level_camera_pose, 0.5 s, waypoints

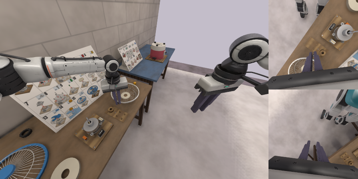R 288 339 238, 0 100 0, -98 0 -21, 28. L -102 439 357, 0 100 1, -95 0 -30, 8. Base. Camera 567, 0 68 73, 100 0 0
R572585309500600500402500479028 L475610339500600501405500470008 B500500500

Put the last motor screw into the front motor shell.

R572584310500600500402500479028 L474607339500600500404500471000
